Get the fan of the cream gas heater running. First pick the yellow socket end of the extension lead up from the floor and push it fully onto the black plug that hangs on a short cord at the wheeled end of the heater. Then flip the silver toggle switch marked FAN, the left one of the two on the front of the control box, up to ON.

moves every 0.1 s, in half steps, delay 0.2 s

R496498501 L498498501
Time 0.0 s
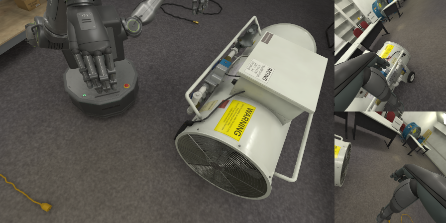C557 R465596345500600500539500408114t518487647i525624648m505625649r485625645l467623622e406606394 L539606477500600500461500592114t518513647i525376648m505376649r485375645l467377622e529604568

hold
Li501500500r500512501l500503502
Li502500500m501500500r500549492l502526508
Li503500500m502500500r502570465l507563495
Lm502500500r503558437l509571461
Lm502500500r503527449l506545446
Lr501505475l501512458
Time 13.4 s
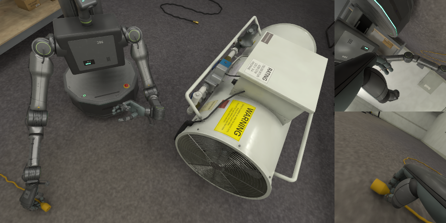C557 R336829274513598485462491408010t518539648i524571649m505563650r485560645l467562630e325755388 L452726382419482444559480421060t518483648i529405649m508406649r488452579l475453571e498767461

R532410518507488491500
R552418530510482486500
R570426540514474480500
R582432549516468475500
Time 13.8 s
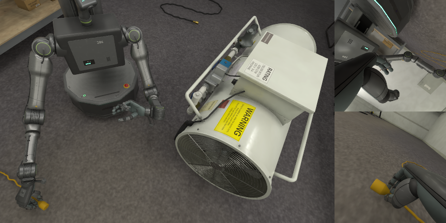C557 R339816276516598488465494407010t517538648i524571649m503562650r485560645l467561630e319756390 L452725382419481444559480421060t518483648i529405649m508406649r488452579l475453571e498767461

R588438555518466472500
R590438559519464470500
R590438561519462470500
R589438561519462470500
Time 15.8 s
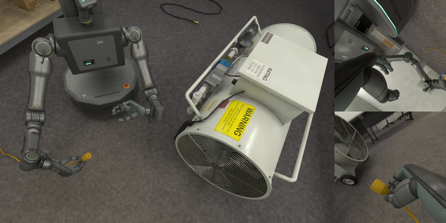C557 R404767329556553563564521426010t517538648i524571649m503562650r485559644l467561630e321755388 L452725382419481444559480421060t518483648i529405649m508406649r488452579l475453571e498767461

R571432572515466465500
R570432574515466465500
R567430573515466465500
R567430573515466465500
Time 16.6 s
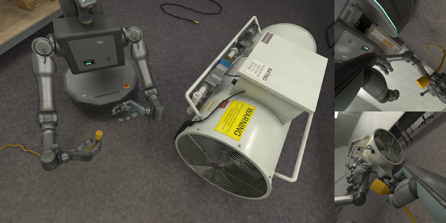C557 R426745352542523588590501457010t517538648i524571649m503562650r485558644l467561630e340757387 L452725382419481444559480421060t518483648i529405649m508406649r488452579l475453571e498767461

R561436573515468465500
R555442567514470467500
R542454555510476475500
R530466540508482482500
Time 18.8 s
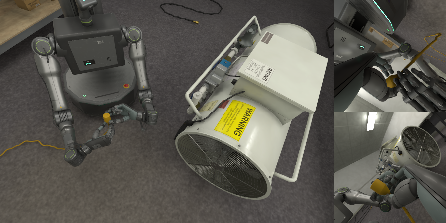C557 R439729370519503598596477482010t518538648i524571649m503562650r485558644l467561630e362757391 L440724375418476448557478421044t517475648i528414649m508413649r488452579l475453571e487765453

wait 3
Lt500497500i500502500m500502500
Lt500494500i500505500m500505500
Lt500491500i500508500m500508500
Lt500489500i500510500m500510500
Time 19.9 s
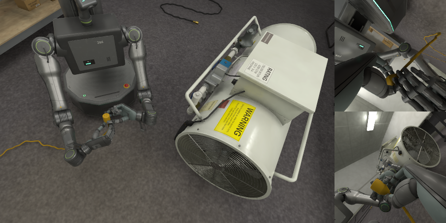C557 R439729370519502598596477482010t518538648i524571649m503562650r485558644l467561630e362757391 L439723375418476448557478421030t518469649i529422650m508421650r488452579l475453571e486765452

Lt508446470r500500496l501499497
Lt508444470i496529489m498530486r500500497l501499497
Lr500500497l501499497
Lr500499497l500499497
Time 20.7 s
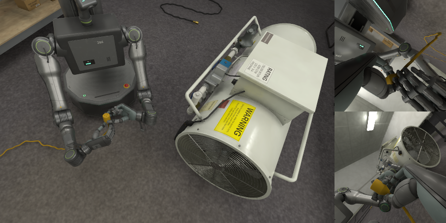C557 R439729370519503598596477482010t517538648i524571649m503562650r485557643l467561630e362757391 L439723375418476448557478421027t518467648i529423649m513421649r489452571l475451564e486765452

Rt503525491i501490496m502497497r500506501l498506501
Rt501503498i501505500m501513500r499519502l498515501
Rt500488500i501515500m501522500r500523502l499523500 Lt509444469m493530485r500498499l500500499
Rt500485500i501516500m501519499r500523500l501518499
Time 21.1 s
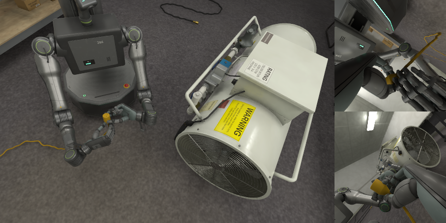C557 R439730370519503598596477482011t518538648i524571649m504563650r485561644l466565631e362757391 L439723375418476448557478421027t518467648i529423649m513421649r488451567l474450561e486765452

R501498502t501485500i500514500m501514499r501513499
Rt500494500i501513501m500506500r500507500l502507499
Rt500499500i501513501
Ri501513501r500501500
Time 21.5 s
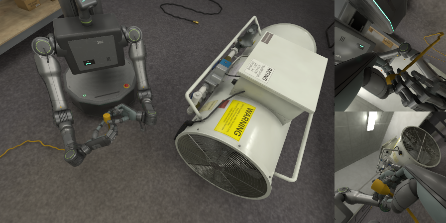C557 R439730370519502598596477482042t518523648i525582648m505586648r485586644l466586630e362757391 L440723375418476448557478421027t518467648i529423649m514421648r488449567l474450560e486765452

Ri501513501l500501500 Lt511443468i495527489m493531485
R502496499i501513501
R502496493i501513501
R500494483i501514501 Li497528488m503525488
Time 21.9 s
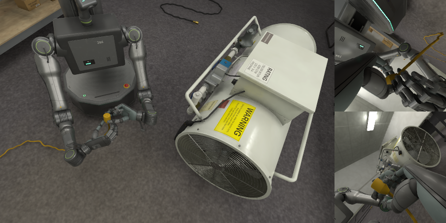C557 R439730371519502598596477482044t518524648i525584648m505587649r485588645l468590630e362757391 L440723375418476448557477421027t519467648i528423649m506422649r488449567l474450560e486765452

R497492463i501514502 L500498500503496501500t507443468m505522489
R491492441 L506498500504492500500
R487492424 L519494499509484501500t506443468i494527489m500525487
R483494414i502505500 L531490497513474501500
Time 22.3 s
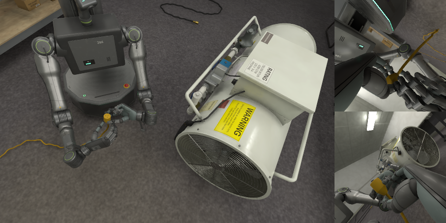C557 R439730367519502598596478482047t518524648i524590649m505587649r485588645l467590630e362756390 L440723374418477447558477421026t521467648i531423649m507423649r488449567l474450560e486765452

R484496423i500494500 L541484496517466500500t504444469m497527487
R487496436i499490499 L547482494520462501500
R492496460i499491499 L553482493522458501500i497530488
R494498479 L556484495522458501500t502445469i499531487m505522489
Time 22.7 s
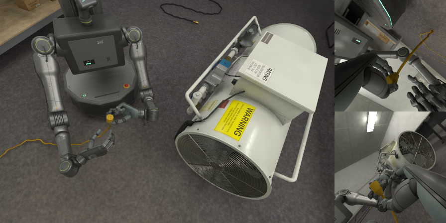C557 R436729355519502598596477482049t518524648i526594650m505587649r485588645l467590630e362746380 L445722373426481435568483428026t523466648i526421649m503424648r488449567l474450560e489767456

Ri500498500 L557486494522456502500
L558488496522456502500
L560490495520454503500t501444469i493528489m503524488
L563492496520454503500
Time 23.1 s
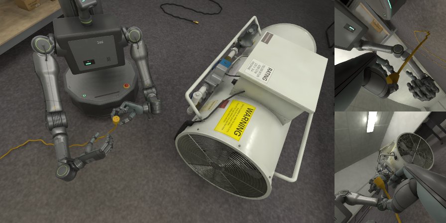C557 R436729351519502598596477482046t518524648i525588649m505587649r485588645l467590630e363741377 L454721371443490418582491444026t523467648i532422649m503424648r488449567l474450560e495769463

L564492495519454506500
L567492497517454506500
L569494496517454506500t501445469i493529488m502526487
L569494496515454505500
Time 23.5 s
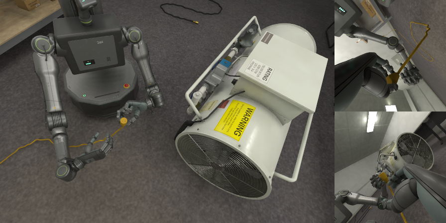C557 R436729351519502598596477482045t518524648i525587649m505587649r485588645l467590630e363741376 L465720369465499406594498465026t522466648i531422649m504423649r488449567l474450560e501770469

L571496497515456505500
L571496497513456506500
L574496498513456506500t501445470i496530488
L575496496513456506500
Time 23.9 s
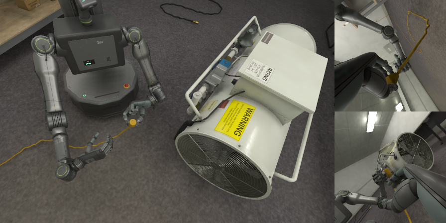C557 R436729351519502598596477482045t518524648i525587649m505587649r485588645l467590630e363741376 L477720368488507401599504488026t521466648i528421649m503423649r488449567l474450560e506771475

L578498497513456506500
L580500496513456506500t500445470m503527487
L582500497511454507500
L585500499511454507500
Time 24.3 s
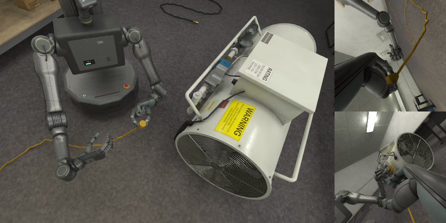C557 R436729351519502598596477482045t518524648i525587649m505587649r485588645l467590630e363741376 L489720368510514402599507511026t520466648i528422649m503423649r488449567l474450560e510770479

L587500500512454509500
L589502499512454509500
L592500500512452509500t514448472i496526489m494532485
L594500502512452509500t518448473m493533484
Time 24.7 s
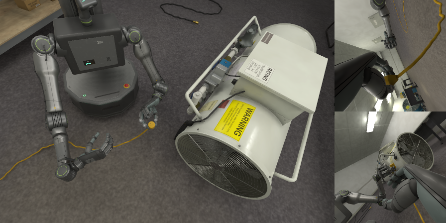C557 R436729351519502598596477482045t518524648i525587649m505587649r485588645l467590630e363741377 L504721367532522408593510535024t506464646i528425649m512419650r488449567l474450560e513769481

L595500503512450510500t521448473
L594500506512452510500
L593500509510452511500
L589498510510456509500t518447471m495533483
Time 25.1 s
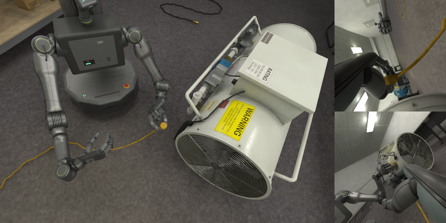C557 R436729351519502598596477482045t518524648i525587649m505587649r485588645l467590630e363741376 L519723368552530420581512558024t508464646i530426648m511418650r488449567l474450560e517767481

L581496511507462508500
L574494509507470506500t518446471i494526489
L563492509
L553490506i495529488m499531485
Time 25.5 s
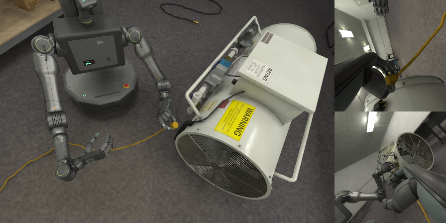C557 R436729351519502598596477482045t518524648i525587649m505587649r485588645l467590630e363741376 L534723370567537435565513575026t514465647i530423649m507420649r488449567l474450560e521764480

L540490504500494500500
L527492503m498528485
L516494503
hold
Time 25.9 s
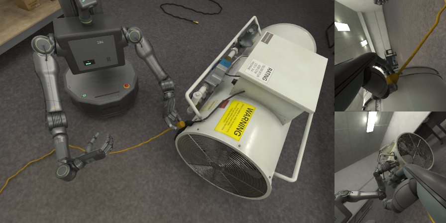C557 R436729351519502598596477482045t518524648i525587649m505587649r485588645l467590630e363741376 L542722371570539440560512579026t520467648i532423649m512422649r488449567l474450560e527760481

Lt507445470i492528488m493528486
hold
hold
hold
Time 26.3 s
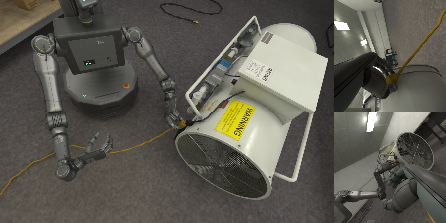C557 R436729351519502598596477482045t518524648i525587649m505587649r485588645l467590630e363741376 L543722371570539440560513579026t520466648i528422649m503423649r488449567l474450560e528759482

Lt503444469i499531487m507522488
hold
L498498501
L496496501t501444469
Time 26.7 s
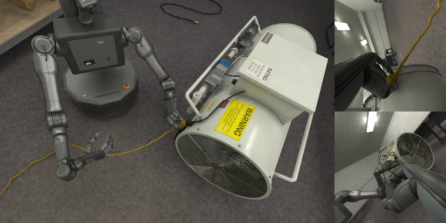C557 R436729351519502598596477482045t518524648i525587649m505587649r485588645l467590630e363741376 L543722371570539440560512579025t524467648i529422649m501426648r488449567l474450560e529759482

hold
hold
Li492529488m503526487
hold
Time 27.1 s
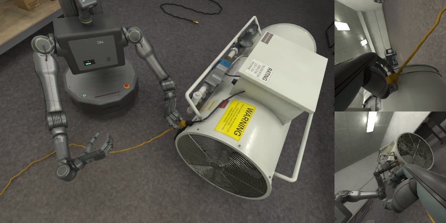C557 R436729351519502598596477482045t518524648i525587649m505587649r485588645l467590630e363741376 L543722371570539440560512579026t521467648i532424648m503424648r488449567l474450560e528759482

hold
Lt503444469m507526486
hold
Lt501444469m504526486
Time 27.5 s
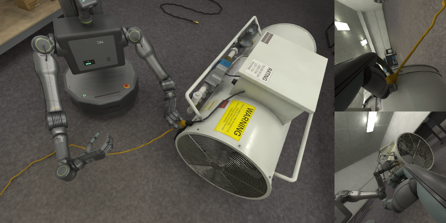C557 R436729351519502598596477482045t518524648i525587649m505587649r485588645l467590630e363741376 L543722371570539440560512579025t520467648i526422649m499425648r488449567l474450560e528759482

Li497529488m496524489
hold
Lt510445471m497528487
Lm499530486
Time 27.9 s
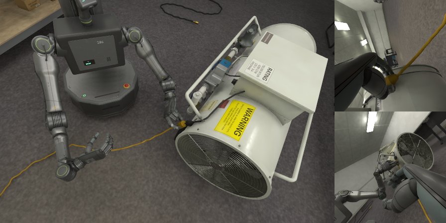C557 R436729351519502598596477482045t518524648i525587649m505587649r485588645l467590630e363741376 L543722371570539440560513579026t512466647i527424649m508420649r488449567l474450560e528759482

hold
Lt512445471m495528487
Lt514445471i496526489
Lt516445471
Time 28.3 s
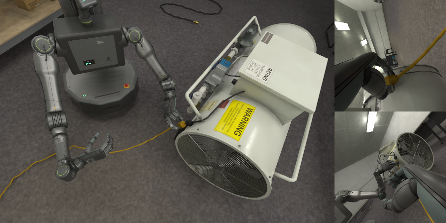C557 R436729351519502598596477482045t518524648i525587649m505587649r485588645l467590630e363741376 L543722371570539440560513579025t510466647i528426648m514421649r488449567l474450560e528759482

Lt517445470m494530486
hold
hold
hold
